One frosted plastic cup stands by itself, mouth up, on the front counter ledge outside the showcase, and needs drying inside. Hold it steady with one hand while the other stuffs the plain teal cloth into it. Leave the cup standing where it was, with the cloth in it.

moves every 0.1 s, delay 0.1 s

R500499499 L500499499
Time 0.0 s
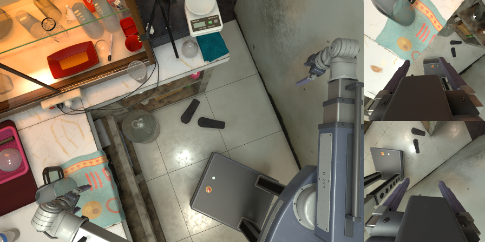C584 R624732321500600500542500591080e621670296 L406732200500600500542500591080e429670189

R494499504500495500500 L502499507501502500500
R484499510501488500500 L506499518503505500500
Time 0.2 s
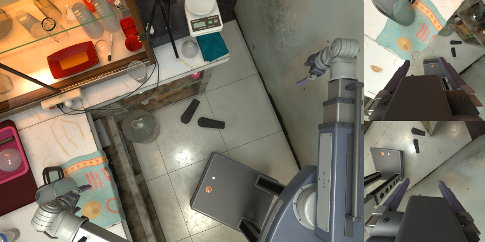C584 R624732321500600500540500592080e621670296 L407732201500600500543500590080e429670189

R476499516502483500500 L510499529505509500500
R473499518502480500500 L512499535506511500500
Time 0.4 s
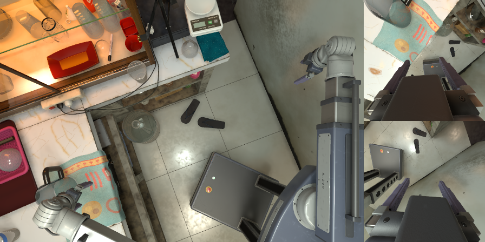C584 R619732325500600501529499596080e617670299 L409732206500600504548497588080e431670193

R474499518502480500500 L513498538507511500500
R473499517502480500500 L514498539507511501500
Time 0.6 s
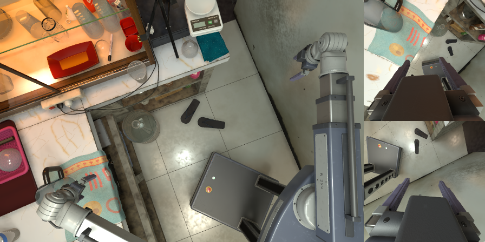C584 R613732329500600502514498599080e613670302 L411732214501600508555493583080e433670197

R473499517502480500500 L514497539507512501500
R473499517502480500500 L514497539507512501500
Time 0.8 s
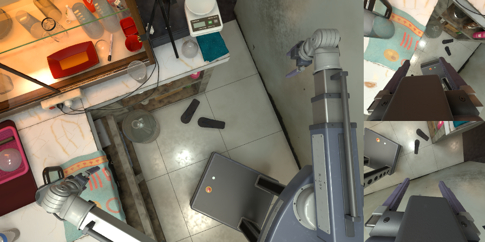C584 R608732332500600504500496600080e608670305 L415732223501599513562489578080e436670202

R474499518502480500500 L513497539507511501500
R474499517502480500500 L514496539507511502500
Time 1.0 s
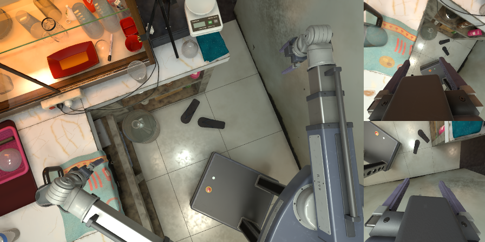C584 R602732336499600505485495599080e604670308 L417731231501598518568486572080e438670206

R474499517502480499500 L514496539508511502500
R473498517502480499500 L514495538508511502500
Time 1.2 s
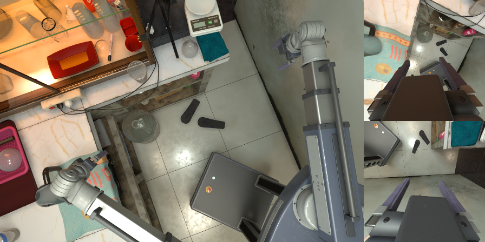C584 R597732340499600506471494596080e600670311 L420731239501597523574484565080e440670211

R473498518502480499500 L513495539507512502500
R474498517502480499500 L513495539507512503500
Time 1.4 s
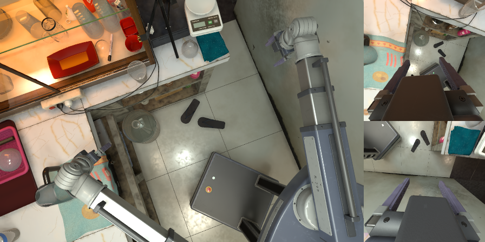C584 R591732344499600507458493590080e595670315 L423730247502596527579482558080e442670215

R474499517502480499500 L514495539507511503500
R474499517502480499500 L514494538508510503500
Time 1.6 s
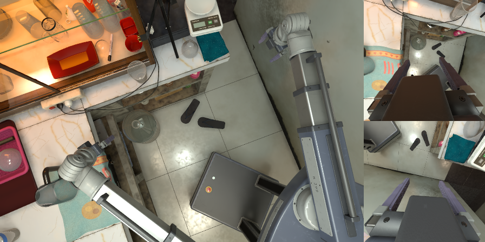C584 R585732349499600508442493581080e591670318 L427729258502594533585481549080e444670220

R473498517502480499500 L514493539508511504500
R474498517502480499500 L513493538508511504500
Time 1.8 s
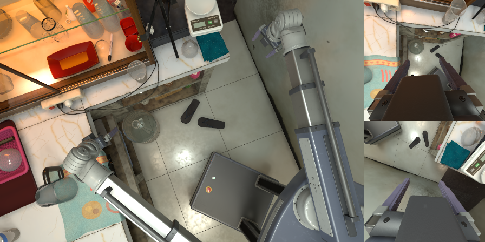C584 R579732352499600509431492572080e586670321 L430728266503592538589481541080e447670225

R473498517502480499500 L514493539507511504500
R474498518502481498500 L513493538507510504500
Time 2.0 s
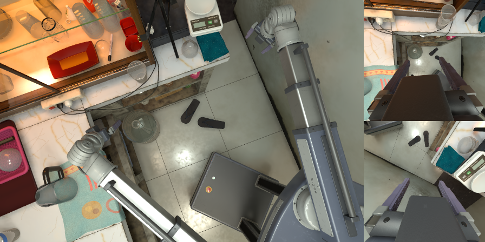C584 R575732355498599510423492564080e582670324 L432727272503591541592481535080e449670230

R474498517502481498500 L514492538507510505500
R474498517502480498500 L514491537508510505500
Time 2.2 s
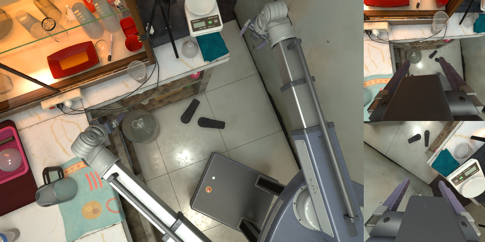C584 R570732359499599511415493552080e577670328 L435726280503589545595483527080e451670235

R474498516502480498500 L514491538508510505500
R474497517503480498500 L513491538507510505500
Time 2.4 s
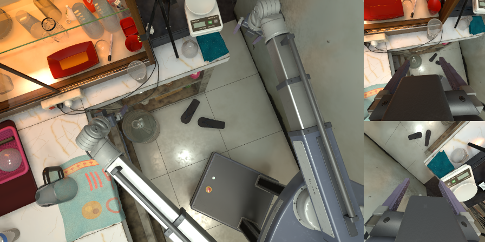C584 R564732363498599512408494540080e572670331 L438724288503587550597485519080e453670239

R473498517503480498500 L513491538507510506500
R473498517502480498500 L513490537507509506500
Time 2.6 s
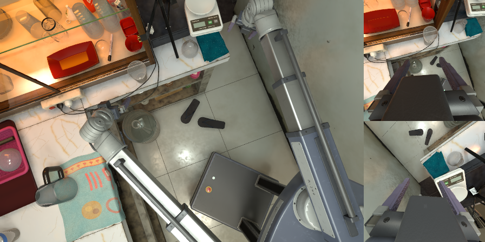C584 R557732368498599514403495522080e568670334 L441722298504584555599489510080e455670245

R473498517502480498500 L514490537508509506500
R474498517502480497500 L513490537507509506500
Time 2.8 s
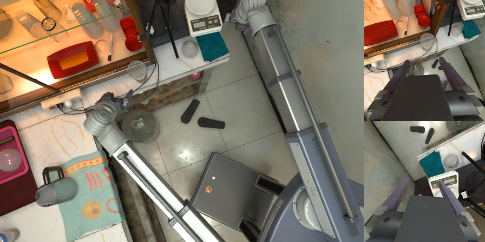C584 R552732372498599515400496508080e563670338 L444721306504581559600493503080e458670250

R474498517502481497500 L512490534507509506500
R475498516502482498500 L511491529506507505500
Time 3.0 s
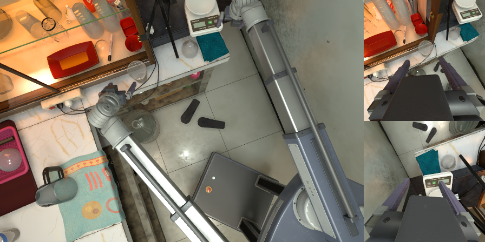C584 R548732375498599516400498497080e558670341 L446719312504579561600496497080e460670255

R482497511502487499500 L507493519504505504500
R492497504501493499500 L504495508
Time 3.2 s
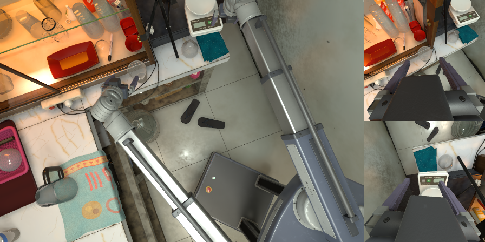C584 R544732378497599517401500487080e554670344 L448718317504577563600500494080e461670258

L501497500
hold
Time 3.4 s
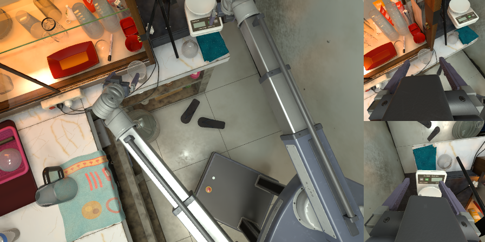C584 R543732378498599517401500485080e554670344 L448718318504577564600500493080e461670258

R500498498
hold
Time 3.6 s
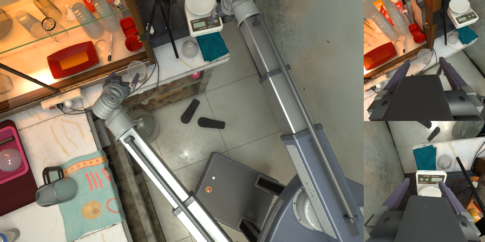C584 R543732378498599517401500485080e554670344 L448718318504577564600500493080e461670258

hold
L500498497
L500498497501500500500
hold
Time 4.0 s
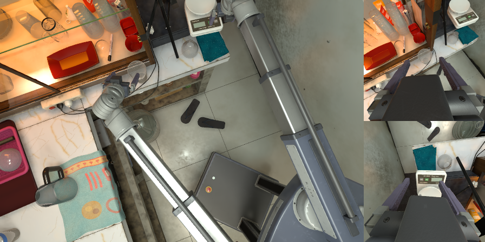C584 R543732378498599517401500485080e554670344 L448718317504577564600500493080e461670257

hold
hold
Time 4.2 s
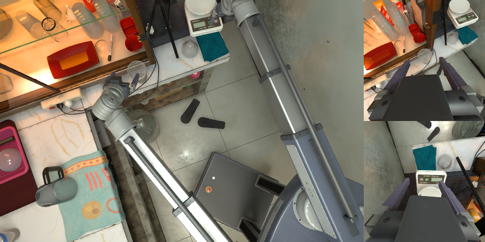C584 R543732378498599517401500485080e554670344 L448718317504577564600500493080e461670257

R500500499 L500500498
R500503499 L500503498
R500507498e501509499 L500508498e500509500
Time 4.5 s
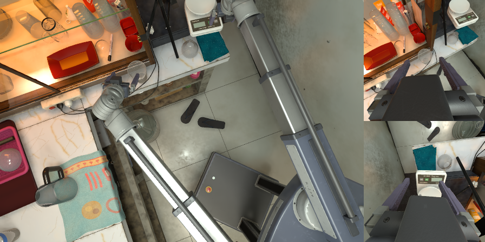C584 R543732378498599517401500485080e554670344 L448718317504577564600500493080e461670257

R501512498e501514499 L501513499e500514501
R501517499e501519499 L501518499e500519501
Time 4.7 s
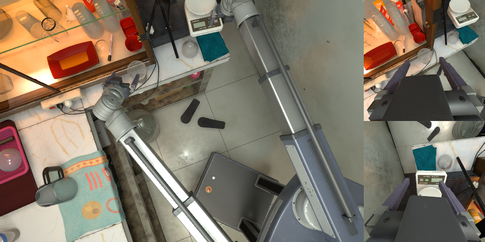C584 R543734378498599517401500485080e554673344 L448720317504577564600500493080e461673257

R500522499e500522501 L500522499e500522502
R500525499e500523501 L500526499e499523503
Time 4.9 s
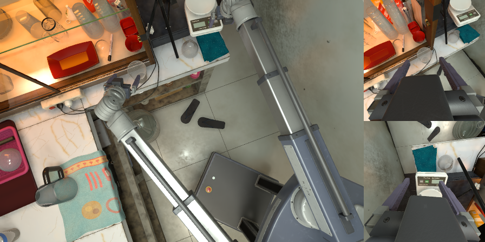C584 R543738378498599517401500485080e554678344 L448725317504577564600500493080e461678257

R500528498e500523501 L500528498e500523504
R500528498e500523501 L500527498e500523503
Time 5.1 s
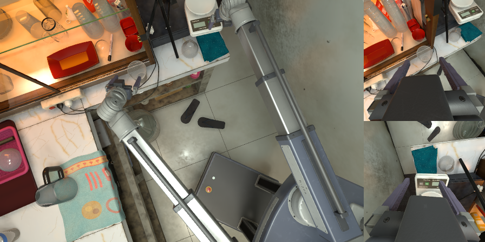C584 R543744378498599516401500485080e554683344 L448730317504577563600500493080e461683258

R500528499e500523501 L500527498e500523502
R500527499e500523500 L500526499e500523502
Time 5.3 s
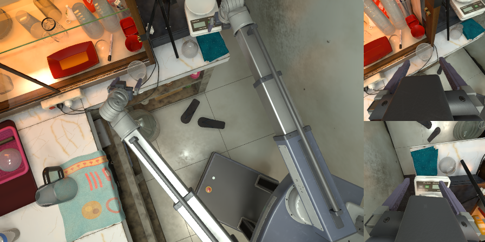C584 R543750378498599516401500485080e554688344 L448737317504578563600500493080e461688258

R500527499e500523500 L500525499e500523501
R500527499e500523499 L500524499e500523500
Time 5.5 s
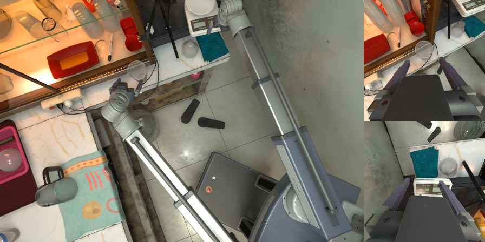C584 R543754378498599516401500485080e554693344 L448741317504578563600500493080e461693258

R500527499e500523499 L500524498e500523500
R500527498e501523499 L500525498e500523501
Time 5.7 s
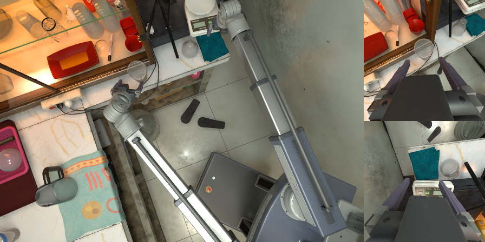C584 R543759378498599516401500485080e554698344 L448745317504578563600500493080e461698258

R500528498e501523500 L500527499e500523502
R500528499e500523500 L500526499e500523502
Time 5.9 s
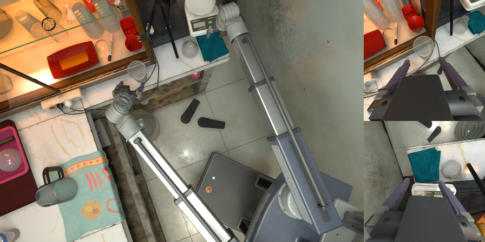C584 R543764378498599516401500485080e554703344 L448750317504578563600500493080e461703258

R500527499e500523500 L501525499e500523501
R501527499e501523499 L500525498e500523500
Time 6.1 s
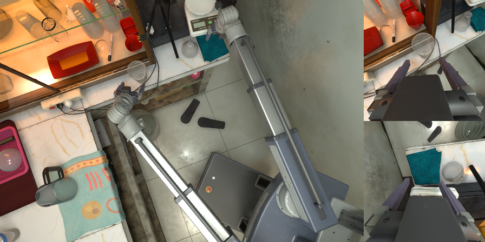C584 R543770378498599516401500485080e554708345 L448757317504578563600500493080e461708258

R501527499e501523499 L500525498e500523501
R500528499e501523500 L500526499e500523501
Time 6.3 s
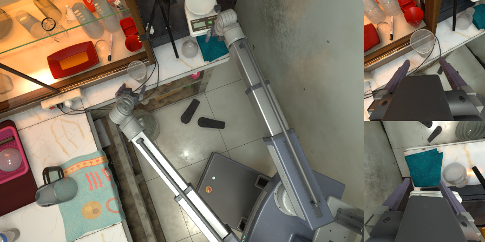C584 R543775378498599516401500485080e554713344 L448762317504578563600500493080e461713258

R500527499e500523500 L500525499e500523501
R500528498e500523499 L500526499e500523501
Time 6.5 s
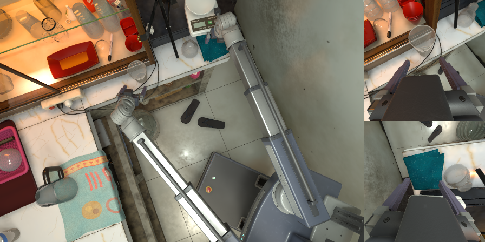C584 R543780378498599516401500485080e554718345 L448767317504578563600500493080e461718258

R500527498e500523499 L500525498e500523500
R500527499e500523499 L501525499e500523501
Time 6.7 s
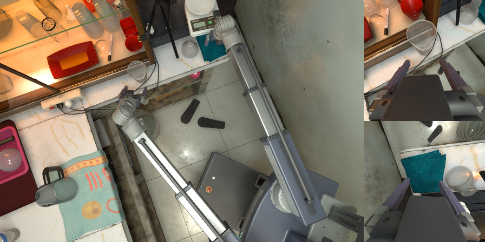C584 R543784378498599516401500485080e554723344 L448770317504578563600500493080e461723258

R500525499e501523499 L500523499e500523500
R501521499e501523498 L500519499e500523498
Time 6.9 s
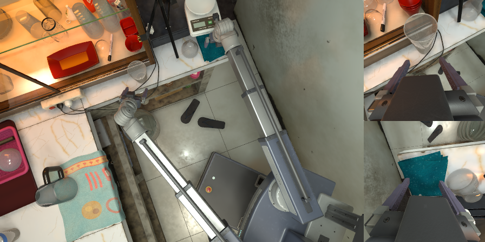C584 R543789378498599516401500485080e554728344 L448775317504578563600500493080e461728258

R501516499e501518497 L500515498e500518498
R500508499501500500500e501511499 L500508498e500511499
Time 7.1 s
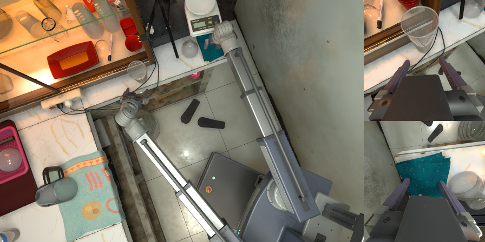C584 R543794378498599517401500485080e554732344 L448780317504577564600500493080e461732257

R500502499 L500502499
R500500499
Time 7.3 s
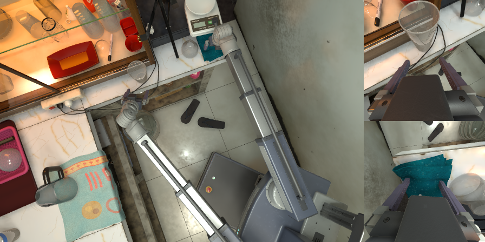C584 R543794378497598518401500485080e554733344 L448781317504576564600500493080e461733257

hold
hold
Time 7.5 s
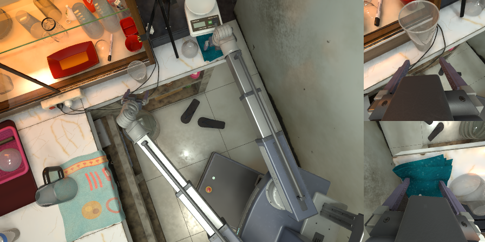C584 R543794378498598518401500485080e554733344 L448781317504576564600500493080e461733257

R500500499499500500490 L500500513
R500500499499500500490 L499500527
